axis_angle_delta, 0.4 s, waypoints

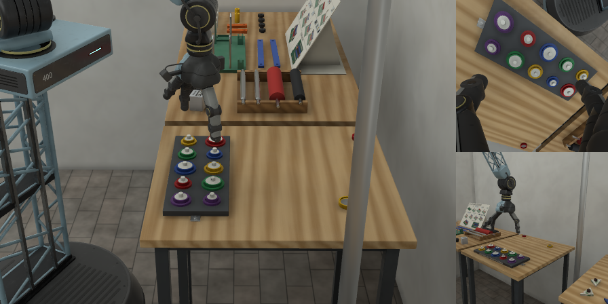R 568 30 194, -5 4 -100, -82 56 6, 144, tips 0 -84 176, 30 125 157, 0 83 178, -30 125 157. Camera 1299 -1281 934, -39 78 -49, 90 44 0

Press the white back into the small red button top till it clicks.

position: 0.0 0.0 0.0; gripper: 15.2; thumb: 0.0 -0.8 0.0; index: 0.0 -0.1 0.1; middle: 0.0 0.8 0.0; ring: 0.0 -0.1 0.0
